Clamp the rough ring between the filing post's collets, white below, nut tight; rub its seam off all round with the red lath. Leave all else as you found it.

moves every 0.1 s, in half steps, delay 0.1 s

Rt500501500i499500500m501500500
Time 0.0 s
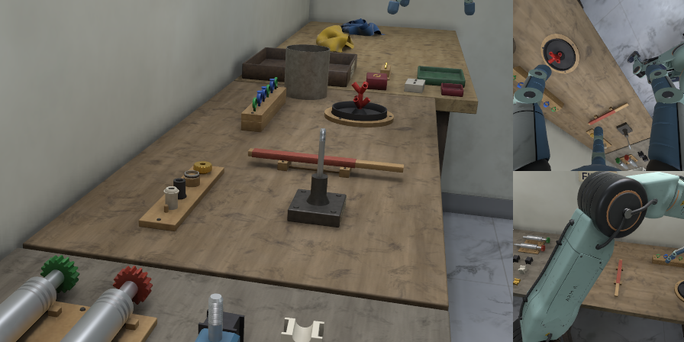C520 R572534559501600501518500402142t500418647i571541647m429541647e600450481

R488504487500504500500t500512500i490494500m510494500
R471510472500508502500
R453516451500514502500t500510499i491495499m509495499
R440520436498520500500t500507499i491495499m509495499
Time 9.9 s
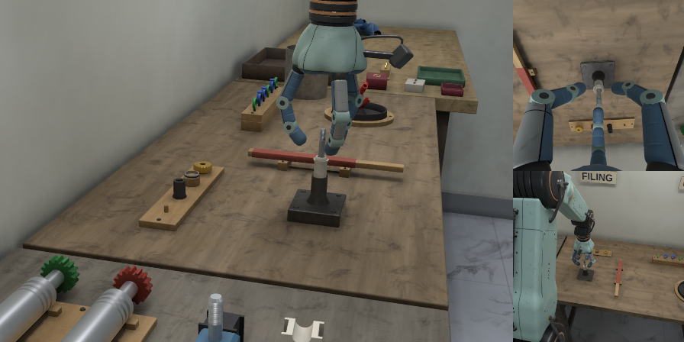C520 R521566463500600500428500431046t500469646i527516646m473515647e582446443

R434468525
R418502532
R413526533500498500500
R414540531
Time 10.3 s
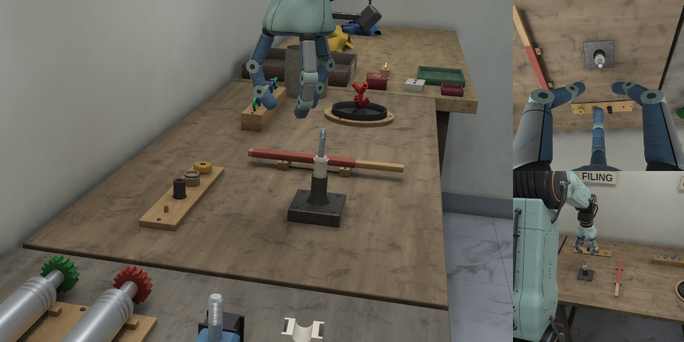C520 R506558469500600500428500431046t500469646i527516646m473515646e574453447

R418548530500498502500
R418554530500496502500
R422554529
R429550528502496502500
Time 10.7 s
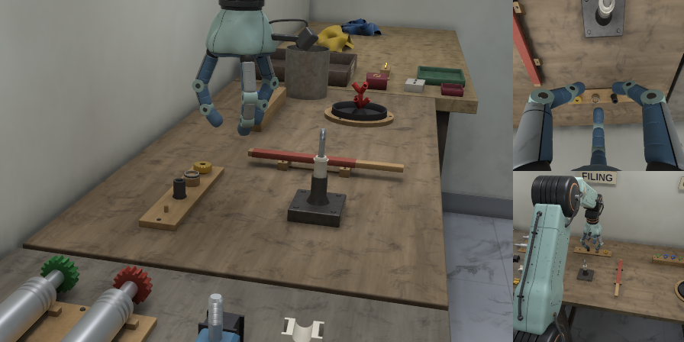C520 R490567475501600499429500430046t500469646i527516646m473515646e562465451

R440542522
R454532517
R471520510
R487508503
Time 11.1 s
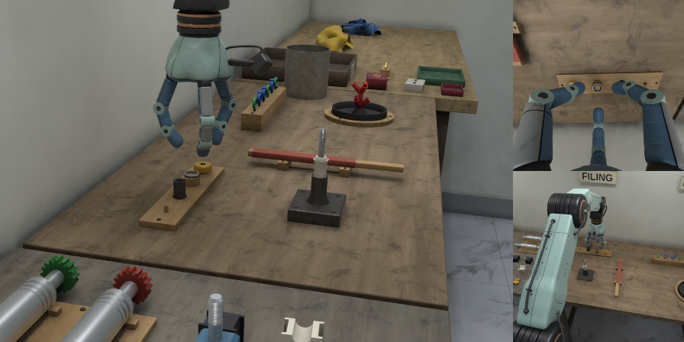C520 R476577480500600500430500428046t500469646i527516646m473515646e552482456

hold
R500500500500498500500
hold
R500500500500500500500
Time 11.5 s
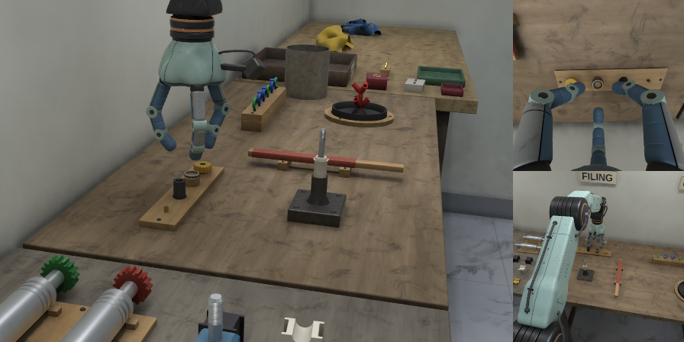C520 R475577481500600500431500428046t500469646i527516646m473515646e552483456

R500508500t500505500i496498500m504498500
R502524500
R502536500i496498500m504498500
R500540500t500505500i496497500m504498500
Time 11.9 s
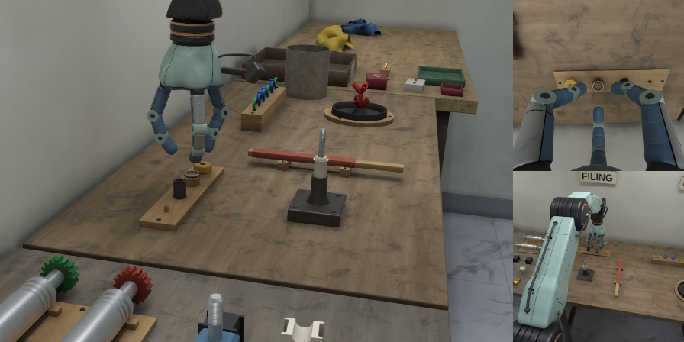C520 R475580481500600500431500428039t500473646i524514646m476514646e551485456

R500536500i496497500m504498500
R500526500t500504500i496497500m504498500
R502516500t500505500i496498500m504498500
R500508500i496498500m504498500
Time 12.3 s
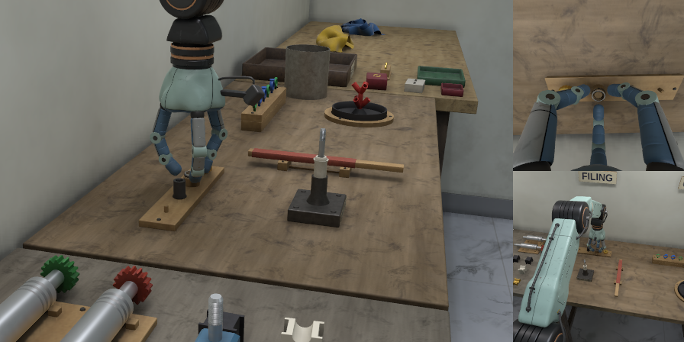C520 R475587481500600500431500428029t500478646i520511646m480512646e549488456

R500504500t500505500i496498500m504497500
Rt500505500i496498500m504497500
Rt500499500i496498500m504497500
Rt500501499i499499499m501499499
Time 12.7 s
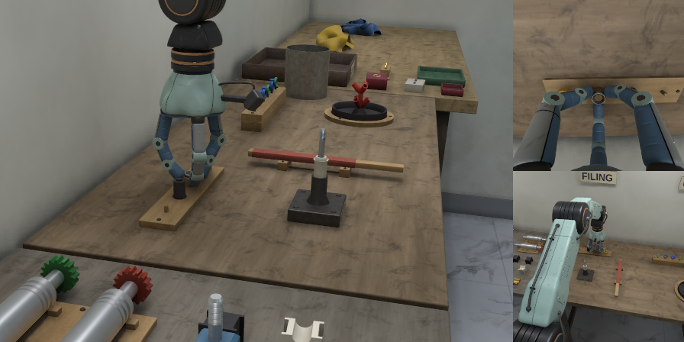C520 R475588481500600500431500428021t500482647i516509647m484510647e549488456

R500492500t500504498i496497497m505497497
R500474500i496498498
R504450499m504498498
R513430495
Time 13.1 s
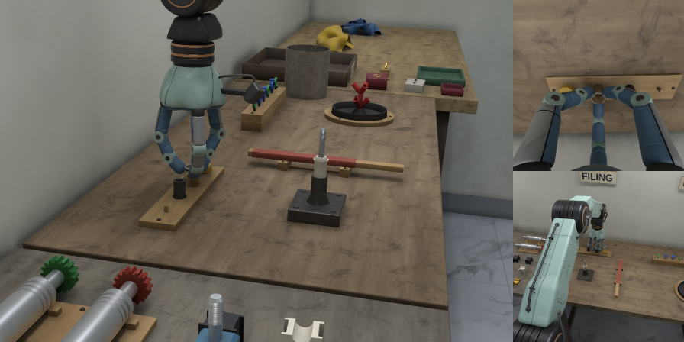C520 R476582481500600500431500428018t500483646i515508646m485509646e551485456

R533422487
R558428477m503497499
R578438471
R587448467
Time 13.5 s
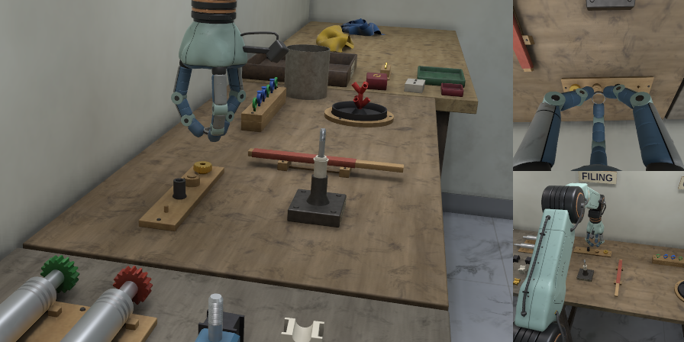C520 R487567476499600500431500428018t500483646i515509646m485509646e561467452

R589456465
R591460466
R591468466
R589482465
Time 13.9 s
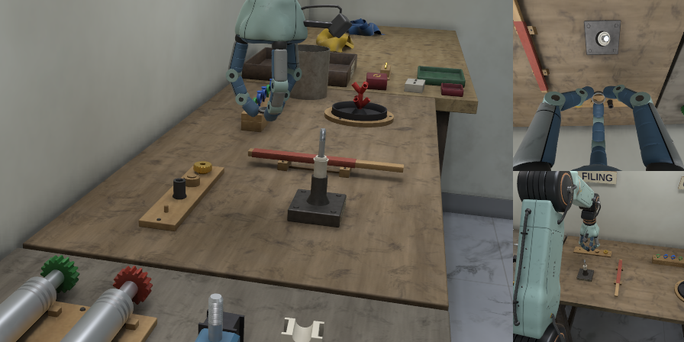C520 R507559469499600500431500428018t500483646i515509646m485509646e577451445

R578494471
R560500478
R537502487
R515502495
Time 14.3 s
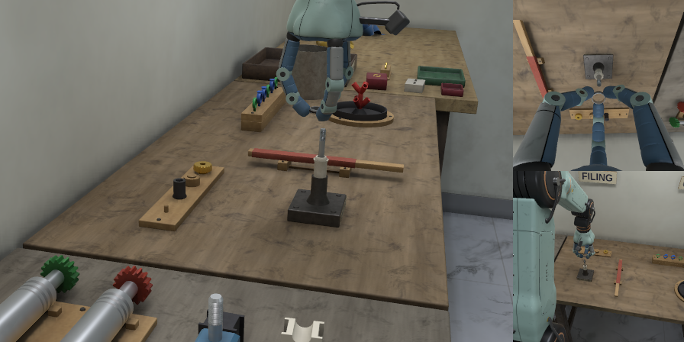C520 R519558464500600500431500428018t500483646i515509646m485509646e585445442

hold
hold
R498514500
R498530500
